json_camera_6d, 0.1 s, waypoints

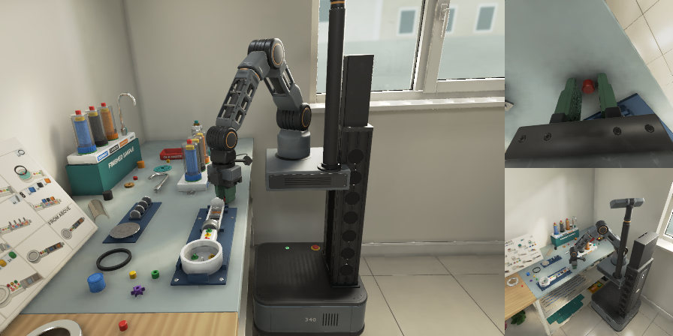R -83 90 955, 3 94 34, 83 17 -54, 26. Base. Camera 427, -4 -94 -35
{"arm": {"position": [-0.083, 0.090, 0.955], "rotation": [0.564, -0.299, 0.770, 0.825, 0.165, -0.540], "gripper": 0.026}, "base": [0.000, 0.000, 0.000]}

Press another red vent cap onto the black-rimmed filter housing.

{"arm": {"position": [-0.083, 0.089, 0.955], "rotation": [0.572, -0.305, 0.761, 0.819, 0.165, -0.550], "gripper": 0.000}, "base": [0.000, 0.000, 0.001]}
